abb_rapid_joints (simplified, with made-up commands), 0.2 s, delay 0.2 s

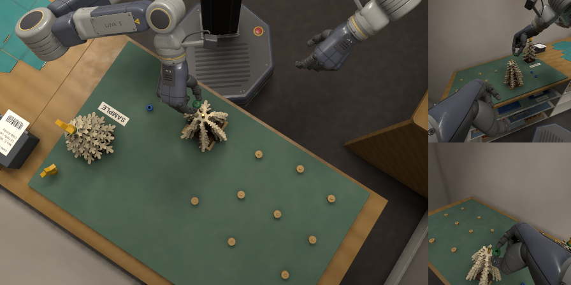R joints 46 97 -61 124 67 -97 106, 442 -111 254, 21 36 -91, 91 -42 5, 9, tips 16 28 124, 16 60 126, 6 44 68, -10 41 61, -21 40 55. L joints 77 80 -51 120 116 -84 21, 334 169 256, -21 -37 -91, -82 58 -5, 30, tips 15 -15 124, 15 -78 125, 6 -44 74, -10 -40 67, -21 -39 59. Torso joints 513. Base. Camera 651 -78 1173, -12 1 -99, 7 100 0
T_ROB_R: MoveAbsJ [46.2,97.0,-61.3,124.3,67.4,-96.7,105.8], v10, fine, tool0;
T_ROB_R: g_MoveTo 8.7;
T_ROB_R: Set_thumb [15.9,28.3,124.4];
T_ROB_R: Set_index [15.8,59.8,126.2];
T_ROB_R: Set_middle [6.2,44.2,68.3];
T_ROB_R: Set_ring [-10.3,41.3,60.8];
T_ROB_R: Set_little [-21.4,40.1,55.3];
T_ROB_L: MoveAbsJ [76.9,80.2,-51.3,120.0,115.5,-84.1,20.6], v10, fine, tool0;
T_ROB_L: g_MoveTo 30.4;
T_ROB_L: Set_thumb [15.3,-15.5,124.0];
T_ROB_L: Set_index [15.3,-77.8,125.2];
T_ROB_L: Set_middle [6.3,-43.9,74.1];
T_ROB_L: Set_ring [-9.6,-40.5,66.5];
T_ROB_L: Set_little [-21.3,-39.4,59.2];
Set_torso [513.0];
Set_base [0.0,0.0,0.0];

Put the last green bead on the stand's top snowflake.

T_ROB_R: MoveAbsJ [44.0,96.6,-63.6,122.0,65.1,-95.6,105.7], v60, fine, tool0;
T_ROB_R: g_MoveTo 0.0;
T_ROB_R: Set_thumb [16.7,34.2,123.0];
T_ROB_R: Set_index [16.5,54.4,124.8];
T_ROB_R: Set_middle [6.1,44.0,68.8];
T_ROB_R: Set_ring [-10.5,41.5,60.5];
T_ROB_R: Set_little [-21.0,40.0,55.3];
T_ROB_L: g_MoveTo 30.0;
T_ROB_L: Set_thumb [15.4,-15.3,124.0];
T_ROB_L: Set_index [15.3,-78.3,125.2];
T_ROB_L: Set_ring [-9.6,-40.5,66.7];
T_ROB_L: Set_little [-21.1,-39.4,59.2];
Set_base [-0.1,-0.2,0.0];
